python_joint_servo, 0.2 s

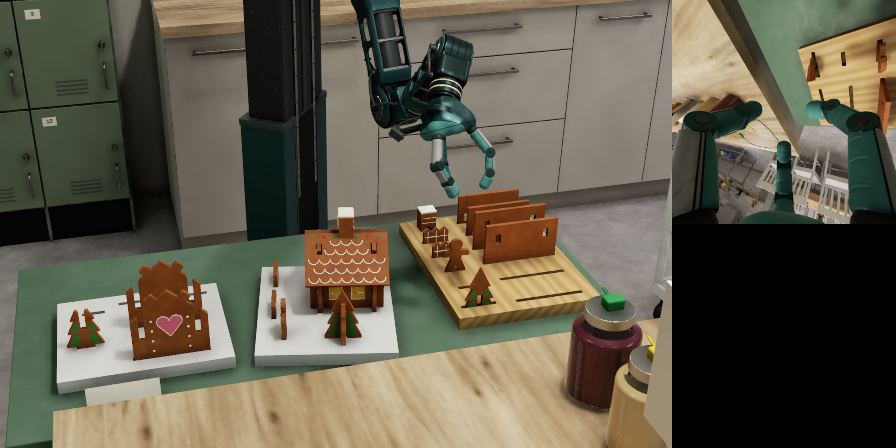R joints 41 17 119 -33 -88 -121, 408 -354 265, 39 -28 -88, 27 95 -19, 56, tips 0 -36 153, 31 18 153, -31 18 152. Torso joints 811. Base. Camera 833 -1875 1030, -36 81 -47, 92 40 -1
arm.servo_j([0.715, 0.296, 2.083, -0.571, -1.531, -2.116])
arm.gripper.move(0.056)
arm.move_thumb(0.000, -0.036, 0.153)
arm.move_index(0.031, 0.018, 0.153)
arm.move_middle(-0.031, 0.018, 0.152)
torso.move(0.811)
base.move(0.000, 0.000, 0.000)

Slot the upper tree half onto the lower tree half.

arm.servo_j([0.716, 0.295, 2.083, -0.571, -1.530, -2.116])
arm.move_index(0.031, 0.019, 0.153)
base.move(0.022, -0.001, -0.101)
